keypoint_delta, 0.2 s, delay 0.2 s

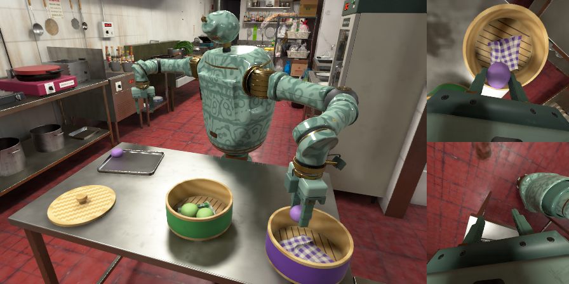R -351 410 1276, 0 100 0, 95 0 31, 60. L 219 423 498, 0 100 1, 8 1 -100, 46. Base. Camera 554, 1 42 91, 100 -1 0

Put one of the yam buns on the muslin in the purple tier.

R500500500 L495554503499500505500501496 B500500500
